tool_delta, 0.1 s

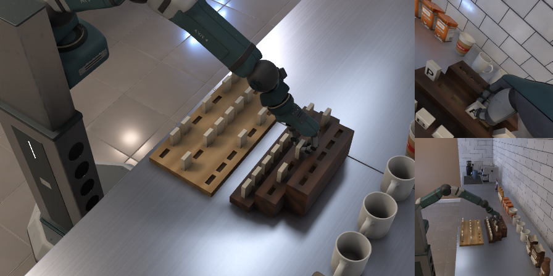R 216 1130 934, 2 100 5, 84 1 -55, 7, tips 15 35 124, 24 57 125, 6 56 125. Base. Camera 2099, -2 76 65, 100 2 0

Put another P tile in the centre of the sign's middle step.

R500500500500500500493t500511497i499494498m500493497 B500500500
